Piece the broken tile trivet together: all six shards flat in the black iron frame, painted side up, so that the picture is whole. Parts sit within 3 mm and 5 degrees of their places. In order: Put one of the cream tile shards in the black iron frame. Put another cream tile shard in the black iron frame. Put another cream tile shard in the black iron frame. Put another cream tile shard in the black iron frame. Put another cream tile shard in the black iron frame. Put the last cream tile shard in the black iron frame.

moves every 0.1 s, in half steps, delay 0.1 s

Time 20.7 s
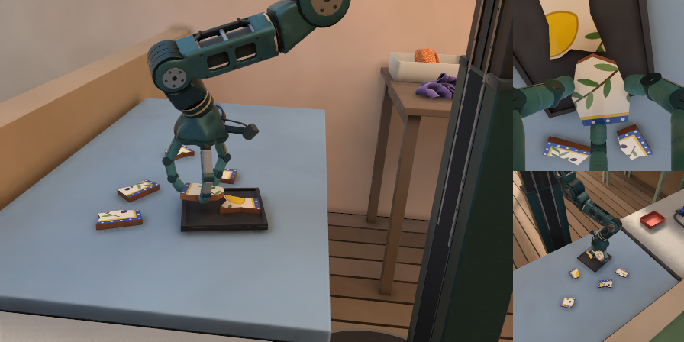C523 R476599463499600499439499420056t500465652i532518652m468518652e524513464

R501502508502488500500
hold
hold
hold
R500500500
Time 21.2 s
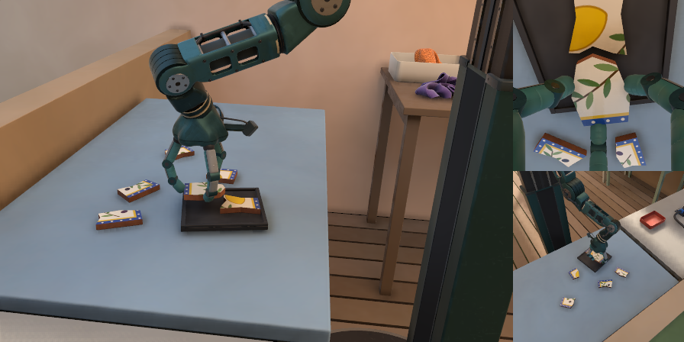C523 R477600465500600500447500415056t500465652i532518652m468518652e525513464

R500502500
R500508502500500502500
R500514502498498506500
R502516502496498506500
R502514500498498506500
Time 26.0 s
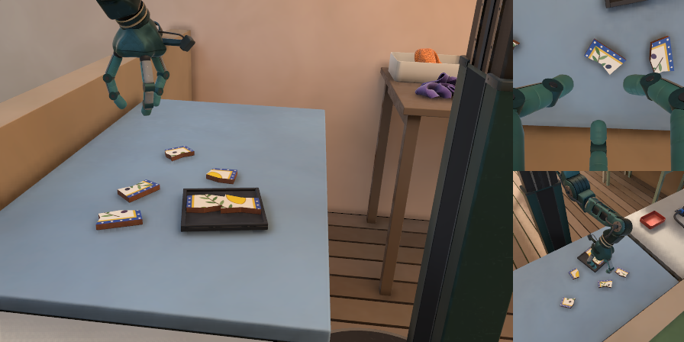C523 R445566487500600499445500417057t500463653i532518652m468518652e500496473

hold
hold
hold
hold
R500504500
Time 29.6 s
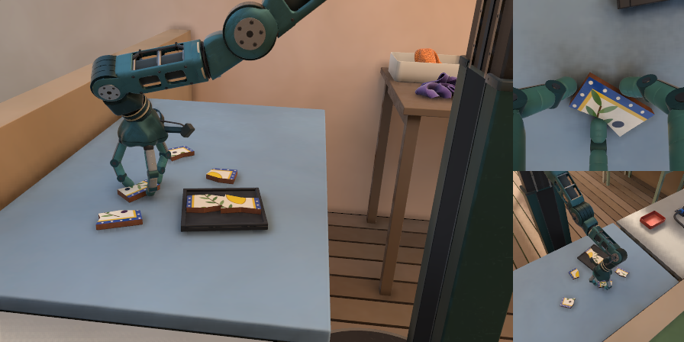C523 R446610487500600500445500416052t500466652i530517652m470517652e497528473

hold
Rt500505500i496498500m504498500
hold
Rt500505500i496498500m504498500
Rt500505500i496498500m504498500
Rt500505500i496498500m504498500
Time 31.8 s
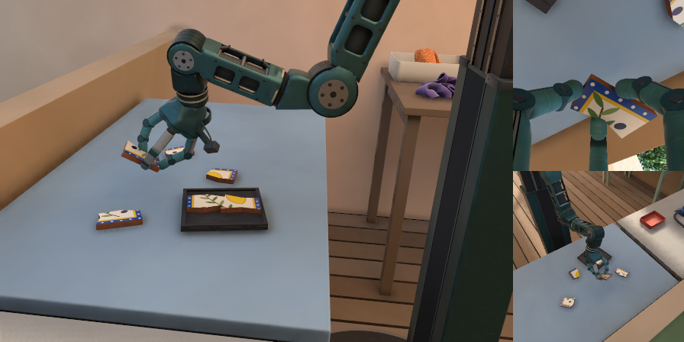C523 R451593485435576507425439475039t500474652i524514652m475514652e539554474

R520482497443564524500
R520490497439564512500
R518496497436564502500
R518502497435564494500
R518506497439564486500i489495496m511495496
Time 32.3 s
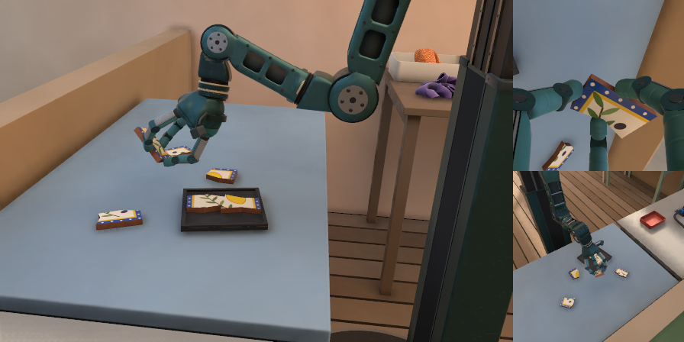C523 R456590484433573508442440555039t500474652i524514652m475514652e547556477

R518510497444564478500i489495496m511495496
R516512495448568471500i489495496m511495496
R516514495452570467500i489496496m511495496
R516514497456572467500i489496496m511495496
R516512497462576470500i489496496m511495496
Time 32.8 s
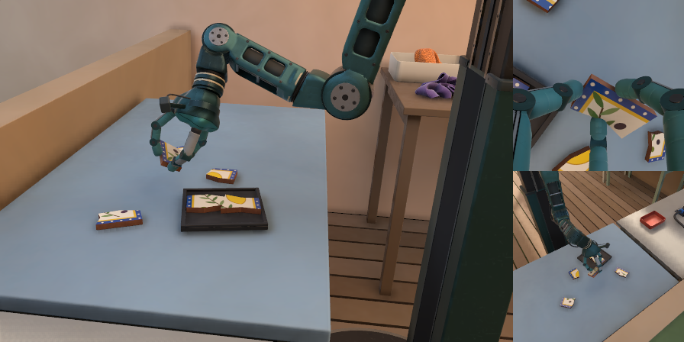C523 R461594483458591505486489598039t500474652i524514652m475514652e544555479

R518510497468578474500i489496496m511495496
R520506495470582478500i489496496m511495496
R518506495475584480500i489496496m511496496
R518508495478584477500i489496496m511496496
R518508495484584477500i489496496m511496496
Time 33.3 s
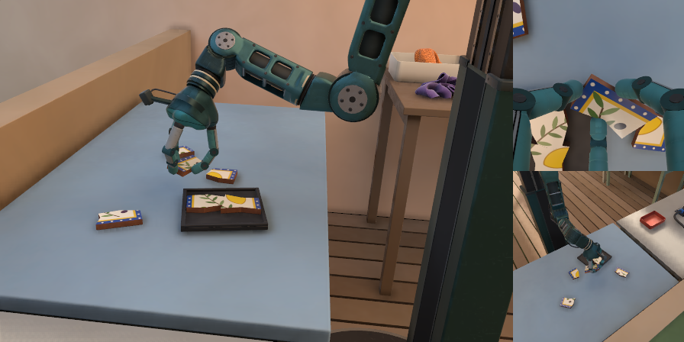C523 R466596482483598502559509580039t500474652i524514652m475514652e548556477

R518512495488582477500i489496496m512496496
R516512495493574480500i489496496m512496496
R514510497495564486500i489496496m512496496
R512508497497554492500i489496496m512496496
R510506497500544496500i489496496m512496496
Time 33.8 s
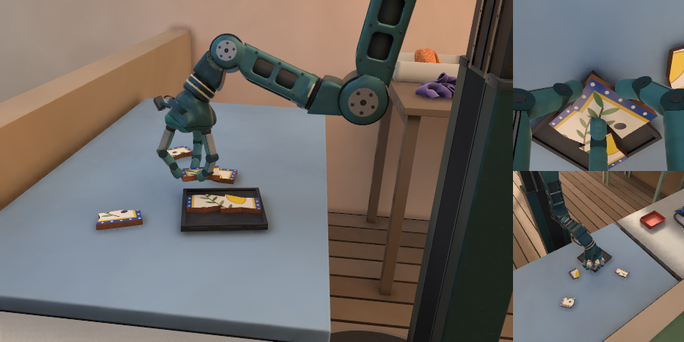C523 R471599481500600500597500524039t500474652i524514652m475514652e552557475

R506504498500528498500i489496496m512496496
R504502498500510500500i488496496m512496496
Ri488497496m512496496
Ri488497496m512496496
Ri488497496m512496496
R498506500i488497496m512496496
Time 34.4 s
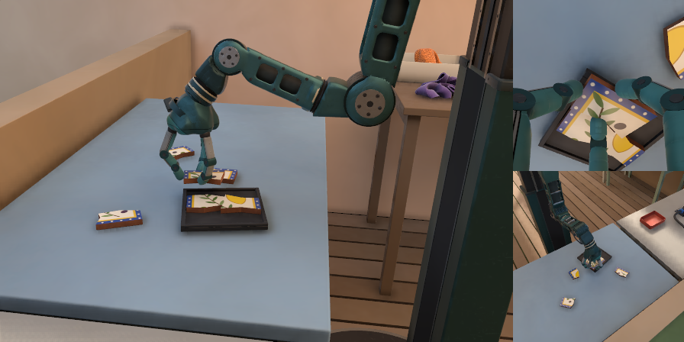C523 R472600480500600500599500516039t500474652i524514652m475514652e553557474

R496514500500500498500i488497496m512496496
R496516500i488497496m512496496
R496516498t500507497i488497496m512496496
R498516498i488497496m512496496
R500516500i488497496m512496496
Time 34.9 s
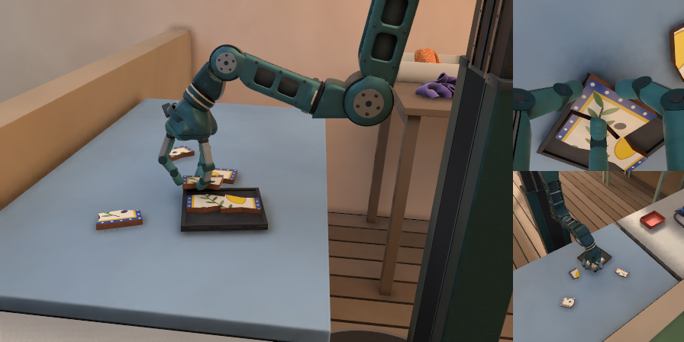C523 R471604480501600500599499516039t500474652i524514652m475514652e553557475

R500510500i488497496m512496496
Rt500507498i488497496m512496496
Ri488497496m512496496
Ri488497496m512496496
Rt500506498i489497496m511497496
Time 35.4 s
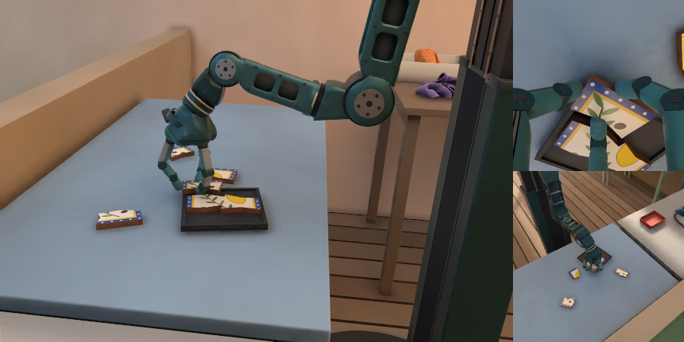C523 R471606480500600500599499516039t500473652i524514652m475514652e553557474

Rt500503499i495499499m505498499
Rt500499500i501500500m499500500
Rt500499500
Rt500498500i501501500m499501500
Rt500498500i501501500m499501500
hold
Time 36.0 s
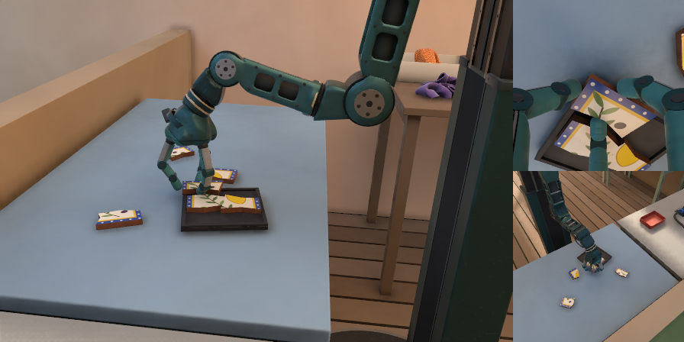C523 R471605480501600500599499516045t500470652i527515652m473516652e553557474

hold
R500500500500500498500t500499500
R498500502491500493500t500498500
R498498504481500485500i501500500
R498496504477500482500
R500496504477500482500
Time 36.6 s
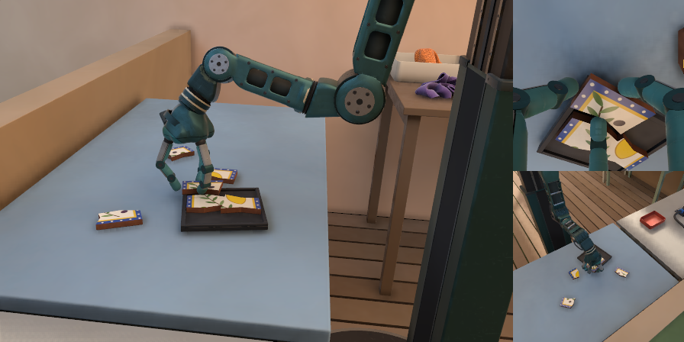C523 R471605480510599489598492516047t500468652i527516652m473516652e547556476

R502496502485500487500
R504498500
R511498485
R522500468
R520500473
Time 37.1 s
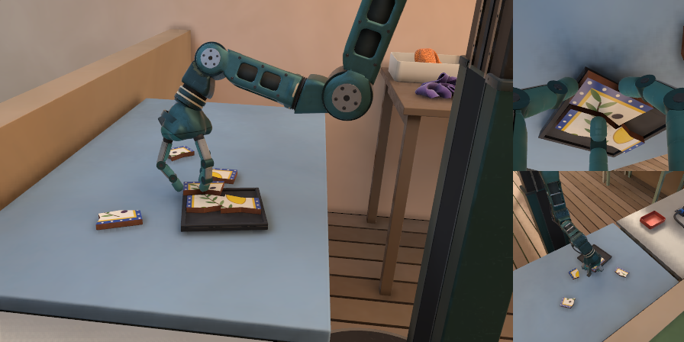C523 R474604477515597482598488517047t500468652i528516652m473516652e546556477

R509500487
R500494498
R496486502
R498470502502500502500
R500454500504500506500
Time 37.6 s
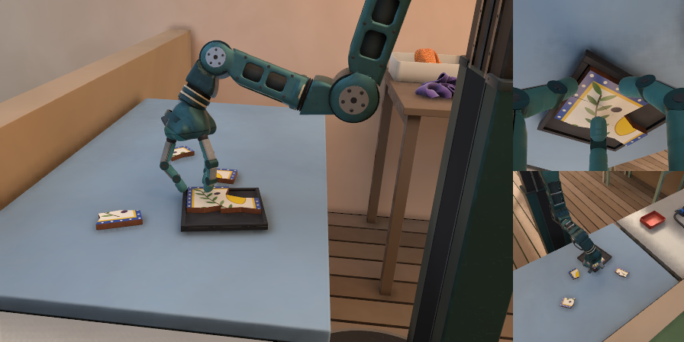C523 R474600476514598484598489517047t500468652i528516652m473516652e547556476

R502462498504500506500
R500482500
hold
hold
hold
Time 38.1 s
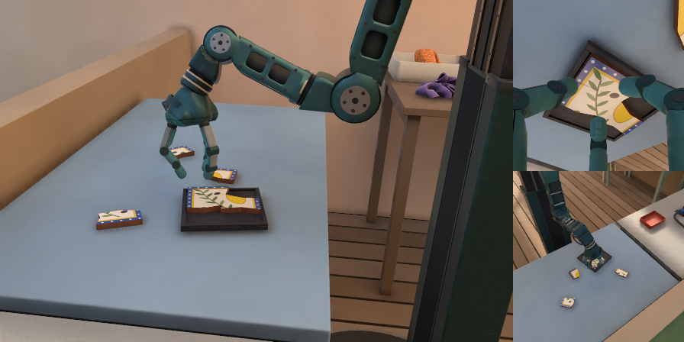C523 R474596476512598485598490516047t500468652i528516652m473516652e547556476

hold
R487498489505486512500t500496500i504502500m496502500
R472498478510470525500t500491500i508505500m491505500
R464496468516456535500
R455496463521446539500t500495500
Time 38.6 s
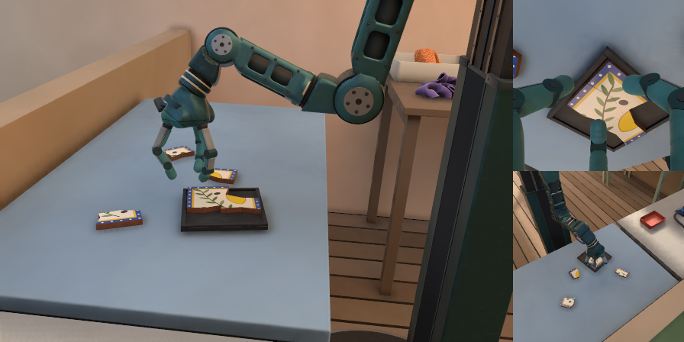C523 R469596472498600493593504535062t500460652i534520653m466520653e549556475

R443498458518432529500
R435500452513422515500
R429500451508422501500
R431504453505426492500
R441512462503436486500
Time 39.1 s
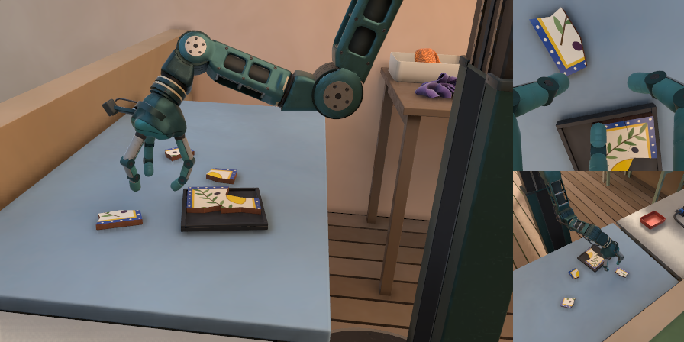C523 R451596460489599499549506587066t500459652i536521653m464521653e531552474

R452518469503446482500
R464520474505458486500
R475520482503470492500
R487514491502484498500
hold
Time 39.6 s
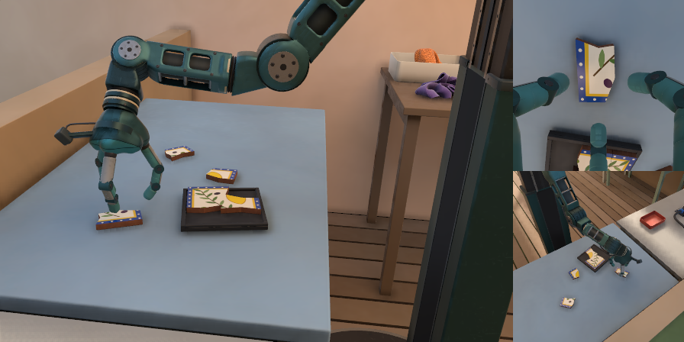C523 R443601454500600501516499599066t500459652i536521653m464521653e511541472

R502500500500500500500
hold
hold
R502516500i499500500
R504532500498498500500t500504499i495497499m505497499
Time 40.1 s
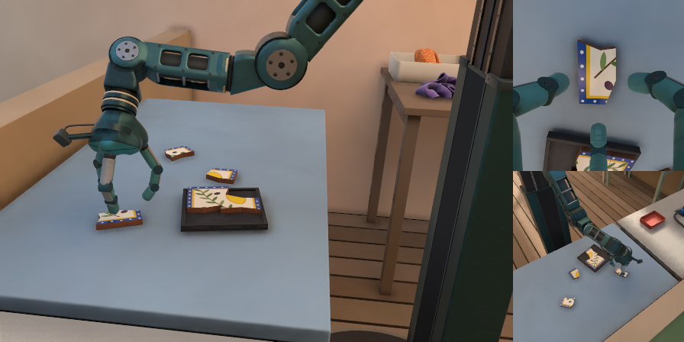C523 R443602454500600501516499599066t500459652i536521653m464521653e511541472

R504534500t500501500i499499500m501499500
R500528500t500503500i496498499m504498499
R500522500t500499500i501501500m499501500
R500518500t500499500
R500510500
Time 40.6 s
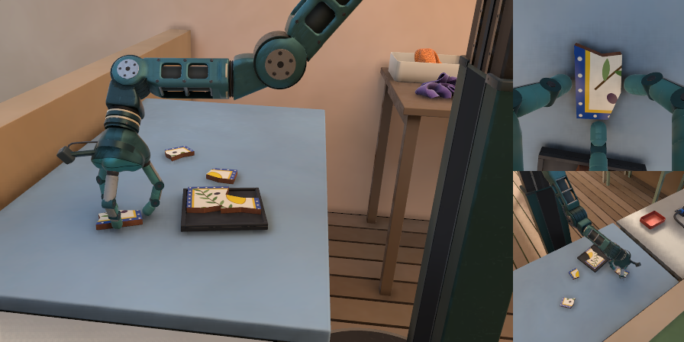C523 R443610454500600500515500599061t500460652i533519652m466519652e511541472

hold
hold
Rt500504500i496498500m504498500
hold
Rt500504500
Rt500504500i497498500m503498500
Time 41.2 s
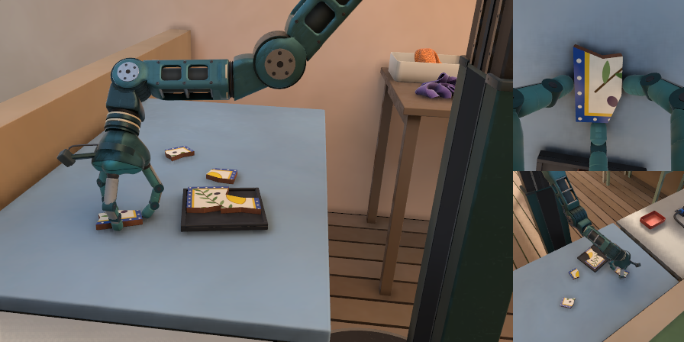C523 R443610454500600500515500599054t500465652i530517652m469518652e511541472

Rt500504501i497498501m503498501
Rt500501500i497498500m503498500
Rt500501499i498499499m502499499
Rt500505498i494497498m506497498
Rt500509498i490494497m510494497
Rt500509498i490494497m510494497
R504492500
R508478499500502502500
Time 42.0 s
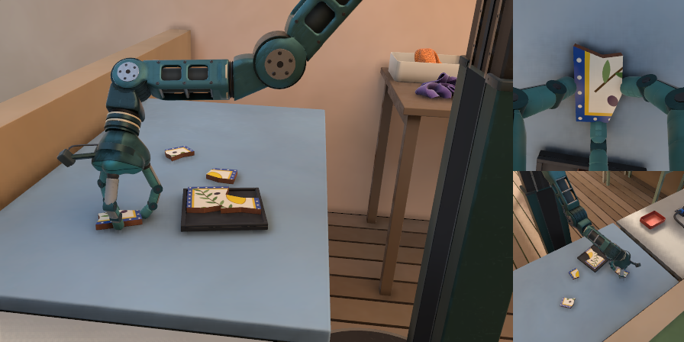C523 R444609454500600500515500599049t500467652i528516652m472516652e511541472

R518462499498502506500
R536452498497504512500
R556452496495506520500
R570458497494506530500
R580466497492508533500
